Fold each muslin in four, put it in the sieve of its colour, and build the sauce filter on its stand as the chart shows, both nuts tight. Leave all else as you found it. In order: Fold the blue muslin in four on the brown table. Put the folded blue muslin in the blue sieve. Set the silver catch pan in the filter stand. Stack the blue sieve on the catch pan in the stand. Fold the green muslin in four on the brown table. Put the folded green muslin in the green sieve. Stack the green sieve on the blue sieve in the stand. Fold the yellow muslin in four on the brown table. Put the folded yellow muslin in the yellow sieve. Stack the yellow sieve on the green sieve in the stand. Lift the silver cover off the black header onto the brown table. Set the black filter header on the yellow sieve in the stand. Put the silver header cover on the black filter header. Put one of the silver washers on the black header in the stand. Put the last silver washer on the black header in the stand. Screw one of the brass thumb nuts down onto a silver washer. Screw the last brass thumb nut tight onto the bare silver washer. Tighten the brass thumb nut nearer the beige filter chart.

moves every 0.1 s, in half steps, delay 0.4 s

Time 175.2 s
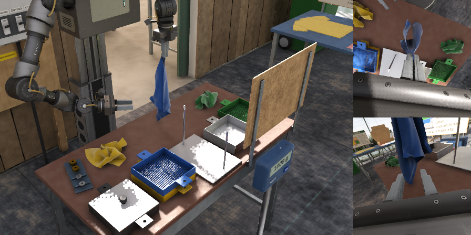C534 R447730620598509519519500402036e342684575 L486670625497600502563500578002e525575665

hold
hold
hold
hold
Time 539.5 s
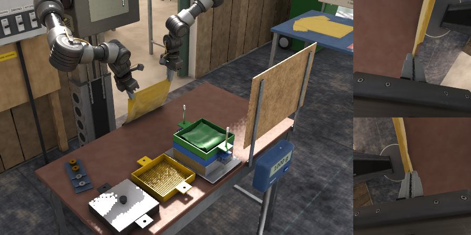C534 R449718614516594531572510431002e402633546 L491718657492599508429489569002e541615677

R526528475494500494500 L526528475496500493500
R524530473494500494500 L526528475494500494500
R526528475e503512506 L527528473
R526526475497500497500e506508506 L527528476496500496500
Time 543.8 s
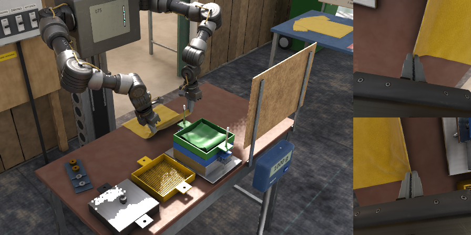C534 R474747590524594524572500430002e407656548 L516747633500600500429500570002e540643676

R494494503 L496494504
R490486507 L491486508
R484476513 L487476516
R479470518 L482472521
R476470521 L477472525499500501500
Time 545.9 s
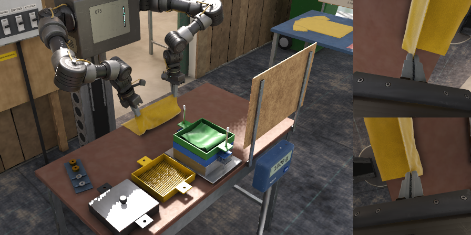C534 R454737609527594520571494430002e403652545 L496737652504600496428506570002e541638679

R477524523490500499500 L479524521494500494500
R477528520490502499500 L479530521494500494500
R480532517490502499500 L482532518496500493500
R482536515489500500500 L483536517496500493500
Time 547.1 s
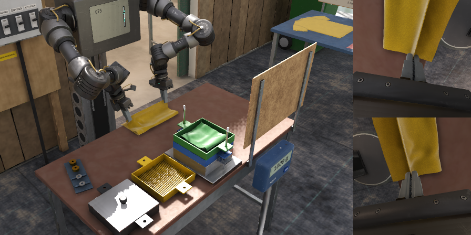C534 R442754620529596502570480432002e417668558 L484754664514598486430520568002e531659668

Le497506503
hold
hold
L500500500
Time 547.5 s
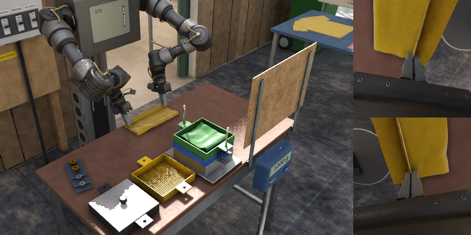C534 R441760621530595496570476432002e420673563 L483760665517597483430524568002e528666667

hold
hold
hold
hold
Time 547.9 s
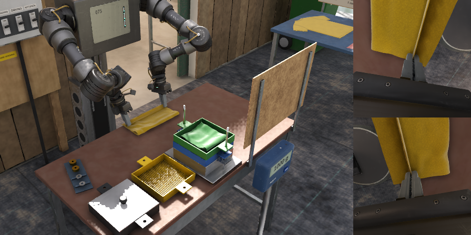C534 R441760621529595496570476432002e421674564 L484760665517597483430524568002e528667667

R500502500 L500502500500500497500
hold
R500502500 L500502500
R501502499 L501502499
hold
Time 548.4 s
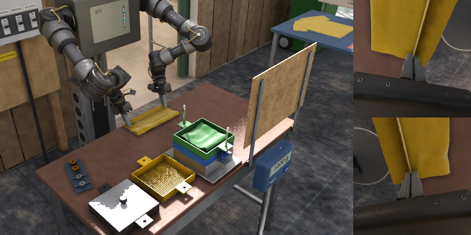C534 R441760621529595496570476432002e421674564 L484760665517597483430524568002e528667668

R500502500 L501504501
R497502503 L497504503
R494502503 L496502504
R496502504 L494502506
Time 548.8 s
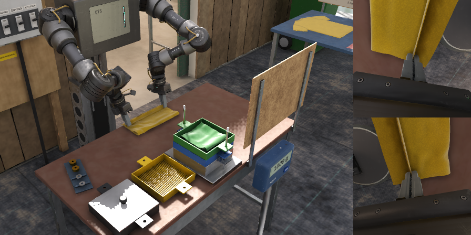C534 R441761621529595496570476433002e421674564 L484761665518597483431525568002e527667667

R496502504 L496504507
R496502504 L496504507
R496502504 L496504507
R496502504 L494504506
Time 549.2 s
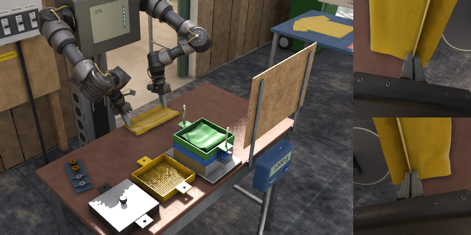C534 R440761621529595496570476432002e421675564 L483761665518597483431525568002e526667666

hold
R497502503 L496504504
hold
hold
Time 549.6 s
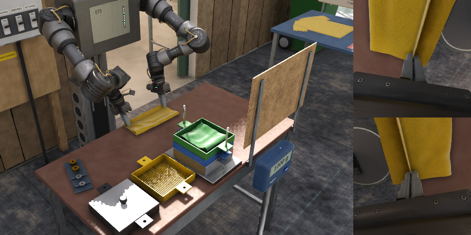C534 R440761622530595496570475432002e421675565 L483761666518597482431525568002e525668666

hold
R499498501 L499500504501500501500
R496492501503502500500 L497496506
R491492506 L496494507503500503500
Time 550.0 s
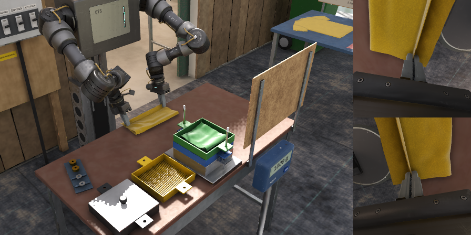C534 R439761623530595496570475433002e422676565 L482761666518597482431525568002e525668665

R489494508503500497500 L493494507
R484498513 L491496508
R483500514501498499500 L491500508
R484500513501500499500 L494502508
R487502510 L494502508
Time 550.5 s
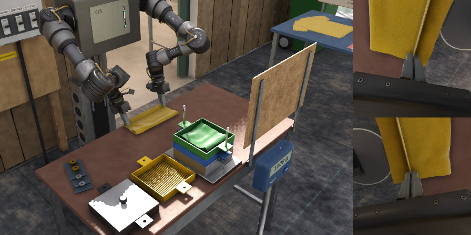C534 R439760623530595497569476432002e422675565 L482760667517597483431524568002e525668665

hold
hold
L501500501
hold
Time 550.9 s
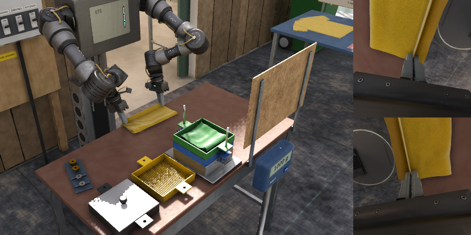C534 R436760626531595498569476432002e422677567 L480760668517597484430523568002e523669663

hold
R500498500500498500512 L501500501499500499512
L501498501e490490484
R499498499 L501498501e490486484
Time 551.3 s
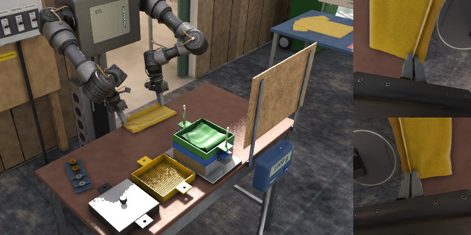C534 R435760627531595498569476432002e422678567 L479760669516597484430523568002e522669663

R500498500 L501498499e494490491
Le497498500
hold
hold
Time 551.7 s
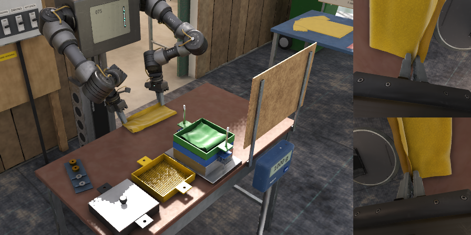C534 R435760627531595499570476432014e422678567 L480760669517597483430524568014e522669662

hold
hold
R496500504500500500503 L496498501500500500503
R493498507499500499504 L491498506500500500504
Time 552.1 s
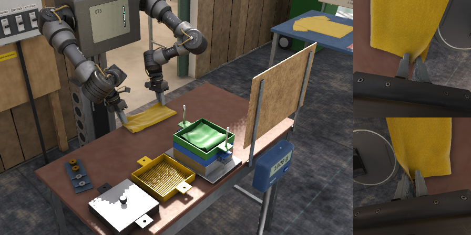C534 R435760627531595499570476432014e422677567 L480760669517597483431524568014e521667661

R487498513e532494527 L487498510
R486496514e542488534 L486496514e458500460
R487492513e548482537 L486492514e449492452
R489490511e549478538 L489488511e448488450
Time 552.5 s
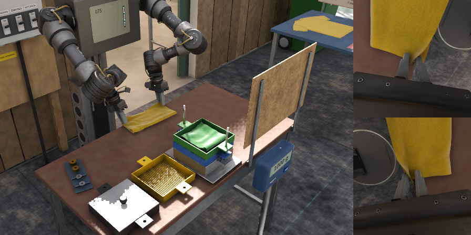C534 R435760627531595499569476432014e422677567 L480760669517597483430524568014e521667660

R491484508e549470538 L491484506e459484462
R496480504e548466537 L496480504
R497478503e545462537 L497478503
R499478501e542460534 L500476503
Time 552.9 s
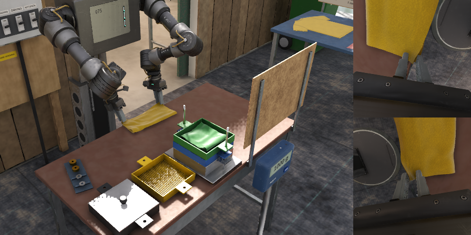C534 R432759629532595498569475432018e429676573 L477759672517597483431524568018e514667654

R500478500e537460531 L500478500
R499480499e532464527 L500478500
R497480497e531464526 L501478499
R499480496e525466520 L503478497
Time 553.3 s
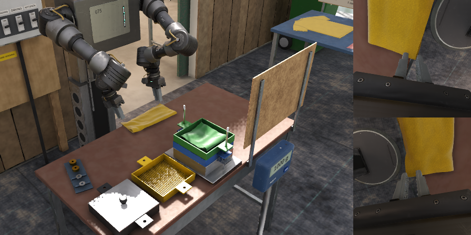C534 R431755630532595498569475432018e438670580 L476755672517597483430524568018e507664648

R499482496e518472516 L504478496
R500484494e511478506 L506480494
R500486494 L506482494e494468489
R500490494 L503488494e492472489
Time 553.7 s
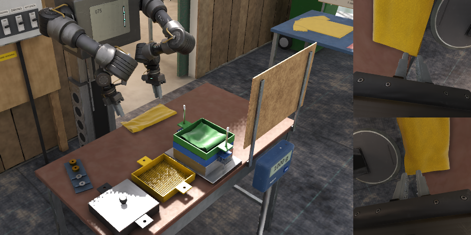C534 R431751630532595498569475432018e445662586 L476751672517597483431524568018e504660644

L501494496
R499498499
hold
hold
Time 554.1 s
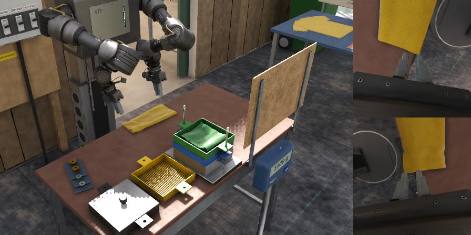C534 R431748629532595498569475432018e448657588 L477747672517597483430524568018e504655643

hold
hold
R497500500504504501503 L499496496501502499503
R494500497511512503500 L500494492501506499500
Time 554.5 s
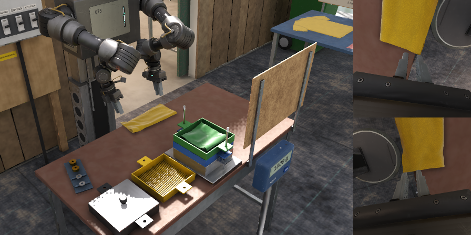C534 R431747628532595498569475432018e448657588 L477746671517597483431524568018e503653642

R492500494517520503500 L500492486503512500500
R489500491523524503500 L500492480504516501500
R487500493525526503500 L500492477506516500500
R487500493528528503500 L500492477506516500500
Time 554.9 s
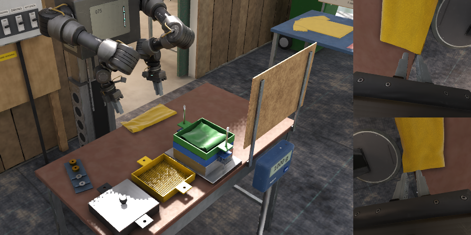C534 R431747629531595499568477431018e447657587 L477746671517597483431524568018e503653642

R487498496527528501500 L496492476504518499500
R487498496525528503503 L496492476503518500500
R489498497525528503500 L496494476504518501500
R490500496527528504500 L499494476504516501500
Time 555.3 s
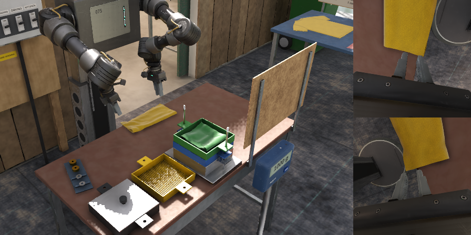C534 R429747627530595508556490418021e430662566 L478744667516598485438522576021e510649645

R490498496527528501500 L497494475504516501500
R490498496527528501500 L494494475504516501503
R490498496527528502500 L493494476506518500500
R492498497525528503500 L494494475504518499500
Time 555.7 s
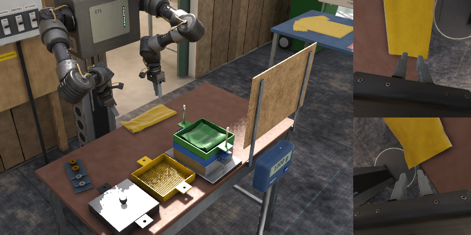C534 R426747626530593519539506408024e404668551 L477743662514598486448519583021e515646649

R493498499525528503500 L493496473503518500500
R493498499525528503503 L493498473504516501500
R493498496525526503500 L493498473504516501500
R493498496525526503500 L493498473506516500500
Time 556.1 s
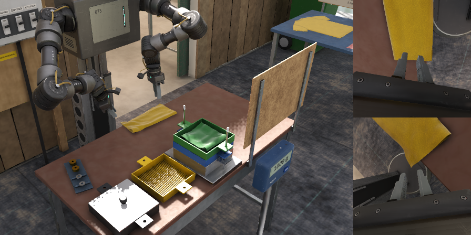C534 R424747625533590529521523405024e382673545 L476742657512598488458516589024e519644651

R493498499527526502500 L493500473504518499500
R494498500530526499500 L493500473504518499500
R494502500531524497500 L492500475504520501500
R494504500530522496500 L490500470504520501503
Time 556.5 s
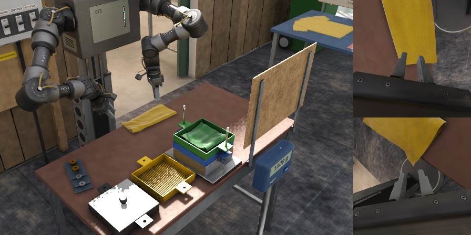C534 R423747624537585538502540408027e366674544 L474741652510599489469514594024e519642651

R494506500530522496500 L490500470504522501500
R494508500530522496503e448504515 L490502470506522500500
R493510499531524494500e452506517 L490502470506522500500
R494512500530524493500 L489502469506520500500
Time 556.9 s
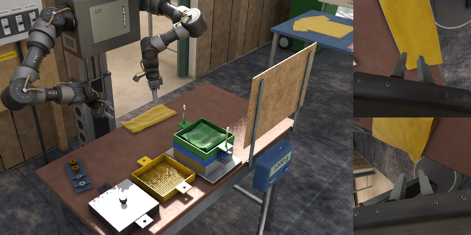C534 R422747624545576547488557419027e351675546 L473741646509599491481510598024e519641651

R493514501530522496500 L487500467504520501500
R494514500530522496500 L487500467504520501500
R494516500530522496500 L485502467504522501503
R494518500530524496500 L485502467506522500500
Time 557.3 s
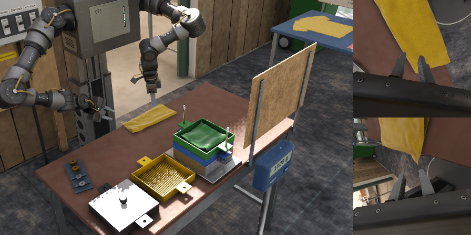C534 R420749624555564554478573435030e341676549 L471742640508599494496507600027e517641649

R496518501530524493500 L482502467504522499500e470492479
R497516503530522493503 L482502467504522499500
R500516503525522492500 L479504467504524501500
R500516503521524487500 L476506465506528503500
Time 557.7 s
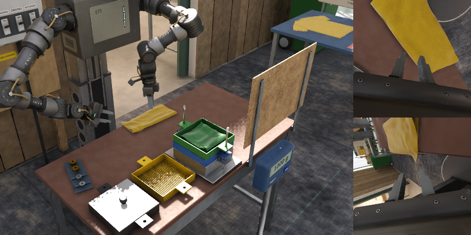C534 R419752624565551556472585455030e334679553 L468742634506600496511503599027e514640647

R501516501517524483500 L475508463504532501500e473514484
R501518501514524477500 L472512463506534500504e470526484
R501518501511526475500 L470516462507536501500e466524483
R500520503510526476503 L468520459507538501505e456520479
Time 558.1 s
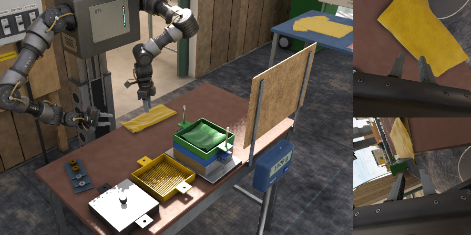C534 R419755624576537554471593477033e331684558 L464743627506600499526500596030e509639643

R500520503510526476500 L466522457504538501500e456530481
R500520503511524477500 L463522460504536501500e455536483
R500518503510522482500 L470518465504530501500
R501514501506516486500 L477514474504522501500
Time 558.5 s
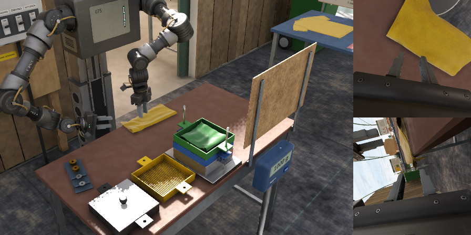C534 R419758625588520543483598490036e328693566 L459745619505600502548496587035e503643640

R500508503503508492500 L489508486501512501500
hold
L500500500
hold
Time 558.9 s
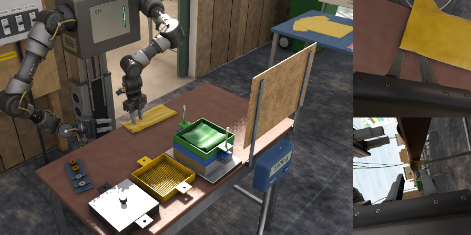C534 R419762625595504530496600498036e326704579 L452749612505600504567494574035e494648636

hold
L497506500500502500500
L497514500501504499500e493524501
L496526501501506499500e494538506
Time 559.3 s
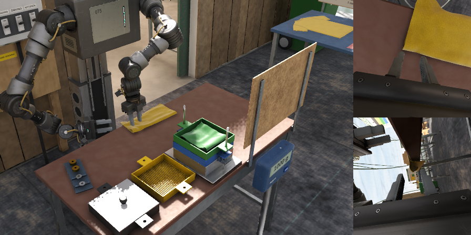C534 R419763625596501528499600499036e326706583 L451750611504600505570494571035e492649635

L493532501500508500500e490540504
L492536503500510500500
L492534500499510499500e486532503
R500500500 L494528500499508499500e491532506
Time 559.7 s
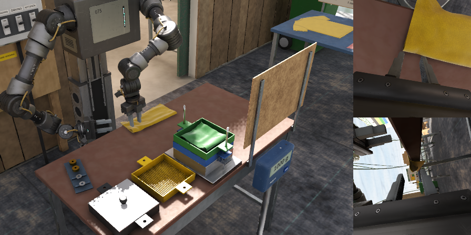C534 R419763625596501528499600499036e326706583 L451752611505600505571493570035e491650636

L496522501500506500500e496530507
L499512501500504500500
hold
hold
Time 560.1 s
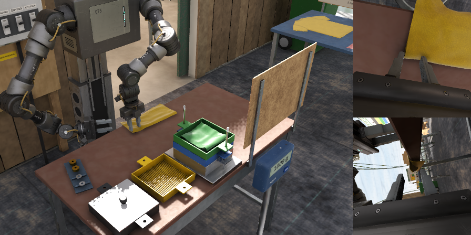C534 R419763625596501528499600499036e326706583 L449759611506600505575493566035e489657636

hold
L500502500
L501504501
L501506501
L501506501
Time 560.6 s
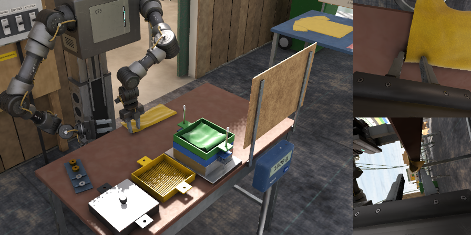C534 R419763625596501528499600499036e326706583 L449761611506600504577493564035e488661637

L500508500
L500508500500500500497
L500506500
L501508501500500500493
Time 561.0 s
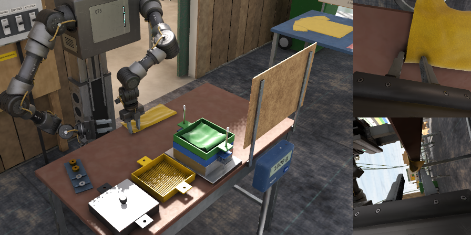C534 R419763625596501528499600499036e326706583 L449762611506600504577493564035e488662637

L503506503
hold
hold
L503506503501500499496
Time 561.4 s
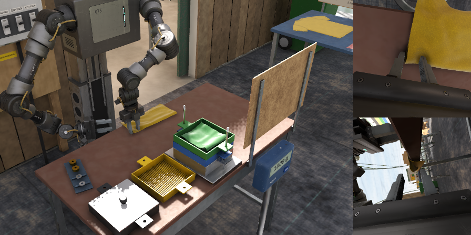C534 R419763625596501528499600499036e326706583 L448762611505600504577493564028e488662637

hold
L504504501501500499495
hold
L504506501501500499496
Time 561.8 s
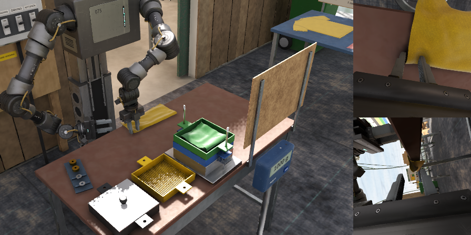C534 R419763625596501528499600499036e326706583 L448763611505600504577494564025e488662638

hold
L503506503501500499495
hold
L501504501500500500497
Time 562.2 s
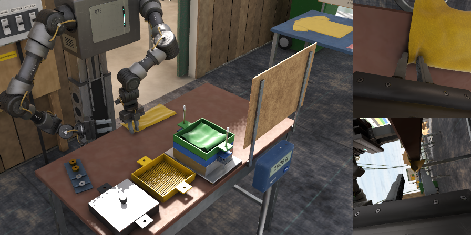C534 R419763625596501528499600499036e326706583 L448763611505600504577493564017e488663638

hold
L501506501500500500494
L501506501500500500494
L500506500
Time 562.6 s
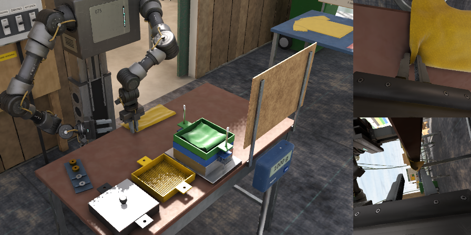C534 R419763625596501528499600499036e326706583 L449763611506600505577493564011e488663637

hold
hold
hold
L500504500
hold
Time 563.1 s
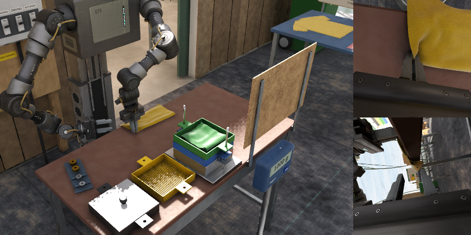C534 R419763625596501528499600499036e326706583 L449762611506600505577493564004e488662637

hold
L500506500
hold
hold
hold
hold
hold
L500504500
hold
hold
L500506500
hold
hold
hold
hold
hold
L500504500
hold
L500506500
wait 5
L500504500
hold
L500506500
hold
hold
hold
hold
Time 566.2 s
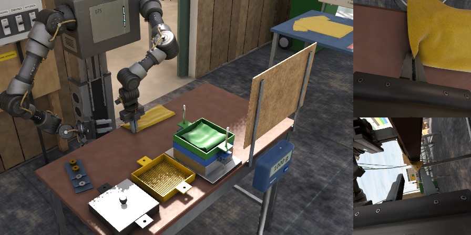C534 R419763625596501528499600499036e326706583 L449762611506600505577493564004e488662637

hold
L500504500
hold
L500506500
hold
hold
hold
hold
hold
L500504500
hold
hold
L500506500
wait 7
L501502499
L501500499
L503498497
L504498496
L506498494
L507498493
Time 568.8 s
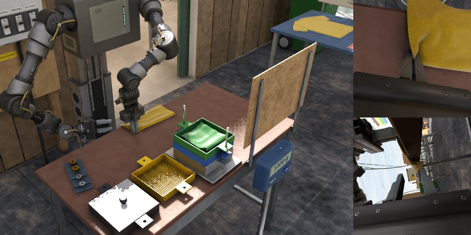C534 R419763625596501528499600499036e326706583 L449762611506600505577493564004e488662637

L506498492
L506500492
hold
hold
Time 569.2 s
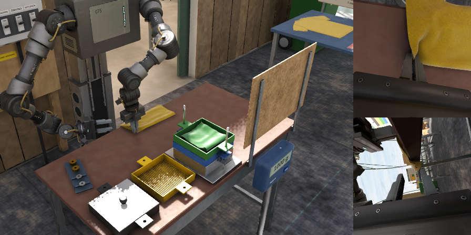C534 R419763625596501528499600499036e326706583 L450762610505600505577493564004e488662637

hold
hold
hold
hold
